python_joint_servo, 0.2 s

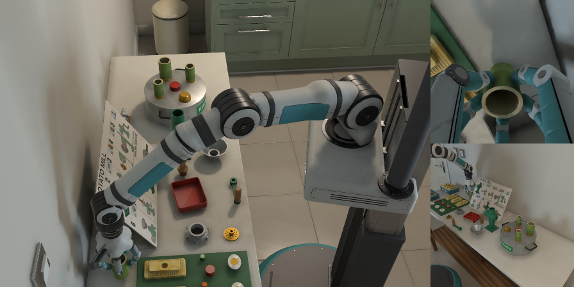R joints -31 73 54 0 53 98, 662 358 85, 0 0 -100, 39 -92 0, 42, tips 0 -29 146, 29 -10 146, 17 23 146, -17 23 147, -28 -9 147. Torso joints 835. Base. Camera 251 1108 1380, 12 -70 -71, -98 -18 1
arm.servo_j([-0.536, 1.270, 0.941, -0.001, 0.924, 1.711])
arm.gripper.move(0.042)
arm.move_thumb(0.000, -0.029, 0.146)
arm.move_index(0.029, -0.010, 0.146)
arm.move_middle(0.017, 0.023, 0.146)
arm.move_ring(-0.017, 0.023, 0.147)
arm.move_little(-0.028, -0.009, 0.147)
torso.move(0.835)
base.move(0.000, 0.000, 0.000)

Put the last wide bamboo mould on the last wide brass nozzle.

arm.servo_j([-0.535, 1.153, 1.022, 0.000, 0.960, 1.709])
arm.gripper.move(0.027)
arm.move_thumb(0.000, -0.021, 0.143)
arm.move_index(0.018, -0.006, 0.141)
arm.move_middle(0.010, 0.013, 0.141)
arm.move_ring(-0.010, 0.013, 0.141)
arm.move_little(-0.016, -0.005, 0.142)
